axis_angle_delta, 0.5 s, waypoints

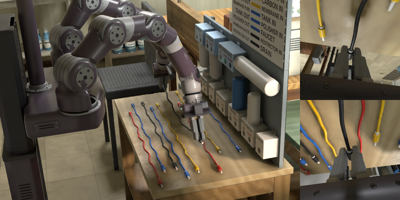R 475 -77 63, 1 -41 -91, 100 4 -1, 12. L 475 444 64, 3 41 -91, -100 4 -1, 12. Base. Camera 7 -1563 903, 18 90 -40, 97 -22 -6

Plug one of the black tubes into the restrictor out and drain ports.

right position: 2.0 2.3 10.9; rotation: 0.04 -0.12 0.99 14.6; gripper: 0.0
left position: 2.4 -3.1 11.2; rotation: -0.04 -0.10 -0.99 15.2; gripper: 0.0
base: 0.0 0.0 0.0
